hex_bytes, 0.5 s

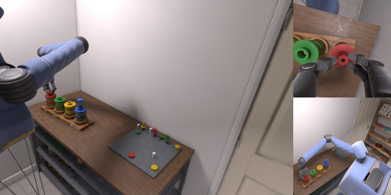R -794 763 1522, -2 100 2, -88 -3 47, 30, tips 0 -26 176, 15 26 178, -15 25 178. Base. Camera 951, 4 44 90, 99 -10 0

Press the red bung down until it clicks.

8017ED72A80C809800EA580088580180077580180076B801800800800
